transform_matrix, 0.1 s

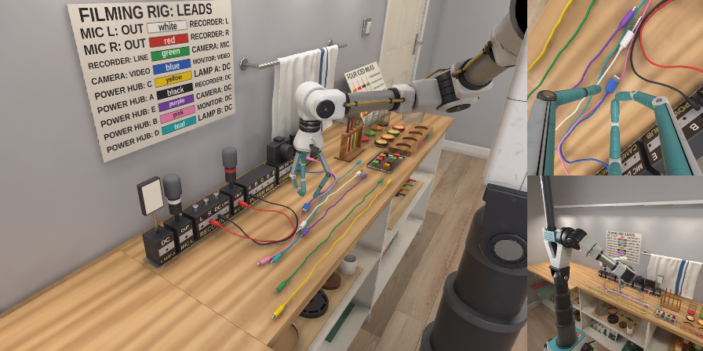R 496 -273 58, 2 1 -100, 98 19 2, 19, tips 0 -34 200, 6 3 200, -6 4 200. Base. Camera 48 555 600, 52 -72 -46, -81 -59 0
matrix: -0.192 0.981 0.019 0.496 0.981 0.192 0.006 -0.273 0.002 0.020 -1.000 0.058; gripper: 0.019; thumb: 0.000 -0.034 0.200; index: 0.006 0.003 0.200; middle: -0.006 0.004 0.200
base: 0.000 0.000 0.000

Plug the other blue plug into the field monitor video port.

matrix: -0.192 0.974 0.121 0.498 0.981 0.191 0.025 -0.270 0.001 0.123 -0.992 0.038; gripper: 0.018; index: 0.005 0.003 0.200; middle: -0.006 0.003 0.200
